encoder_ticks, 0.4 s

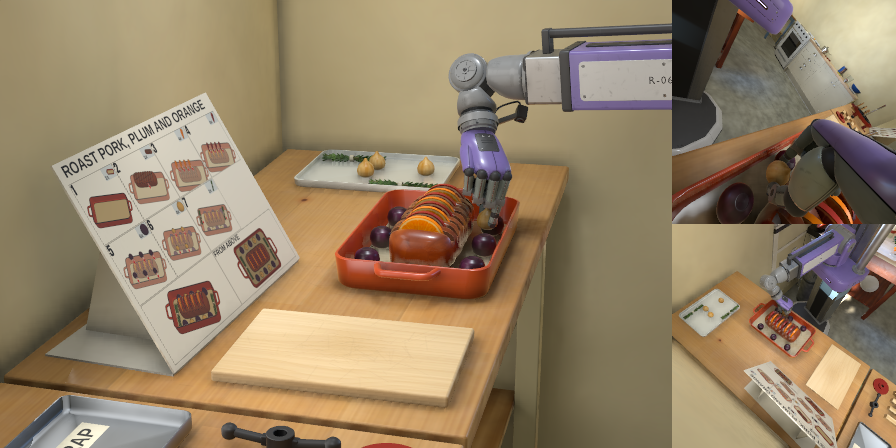R joints -4 84 42 32 -104 -130, 497 121 57, 8 7 -99, -69 72 0, 11, tips 15 24 122, 15 67 123, 7 33 73, -8 29 67, -17 31 59. Torso joints 672. Base. Camera -222 1684 648, 51 -79 -33, -84 -54 -2
2003,3004,42,2414,868,572,11,15,24,122,15,67,123,7,33,73,-8,29,67,-17,31,59,672,0,0,2048

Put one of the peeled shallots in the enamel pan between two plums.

2003,2978,45,2411,891,558,0,15,30,121,15,63,122,7,32,73,-9,29,65,-16,31,60,672,0,0,2048
